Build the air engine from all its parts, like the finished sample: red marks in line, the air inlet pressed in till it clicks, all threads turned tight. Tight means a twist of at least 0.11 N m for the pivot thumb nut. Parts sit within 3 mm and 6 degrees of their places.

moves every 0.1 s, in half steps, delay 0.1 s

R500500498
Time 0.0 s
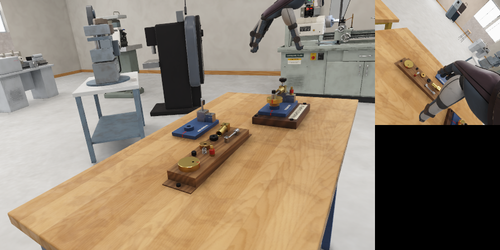C521 R547515402500600500411500546081t513490603i518589604m503590605r489590602l476588586e598441445

hold
Ri501500500r500491501l500498501
Rm501500500r500464495l502480506
Ri502500500m502500500r502447473l505455497
Rr502458456l506449473
Rr502481463l503469461
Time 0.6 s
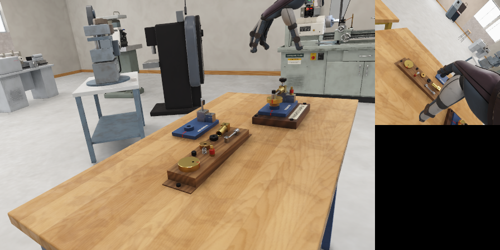C521 R547515402500600500411500546081t513490603i519589604m504590605r489552595l478564591e598441445

Rl502491469
Rl500500489
Rr500501496l501500496
Rr500500498 B500500505
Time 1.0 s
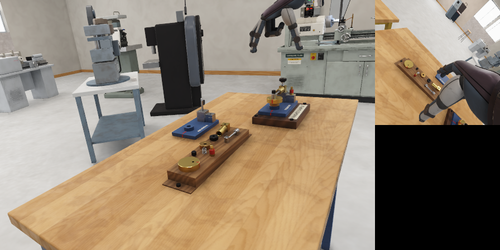C521 R547515402500600500411500546081t513489603i520589604m505590605r491533559l482532552e598441445

B500500518
Rr500500499 B500500535
B500500550
B500500561
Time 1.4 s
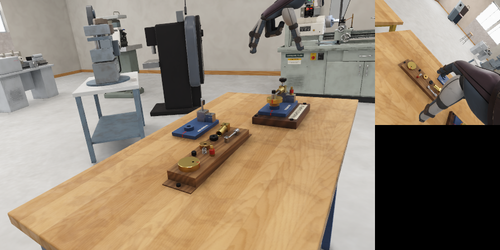C521 R546515397500600500409500541081t513489603i520589604m505590605r492533556l482532551e595441442

B500500566
B500500566
B500500560
B500500550
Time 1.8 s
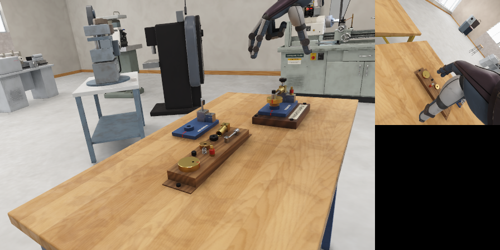C521 R543515378500600500403500523081t513489603i520589604m505590605r492533556l482532551e582441432

B500500536
B500500519
hold
hold
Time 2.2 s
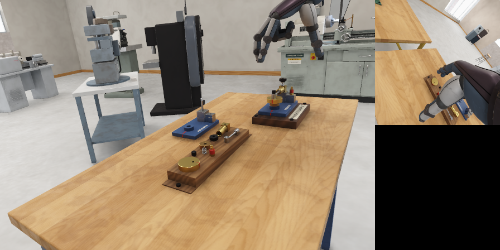C521 R543515366500600500401500512081t513489603i520589604m505590605r492533556l482532551e576441424

hold
hold
hold
R500502498
R502512498e500512500
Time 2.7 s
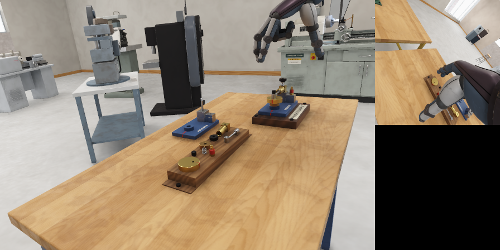C521 R543515367500600500401500512081t513489603i520589604m505590605r492533556l482532551e576441424

R502528498e500528500
R502542498e500542500
R500552498e498548498
R500554498e496550498
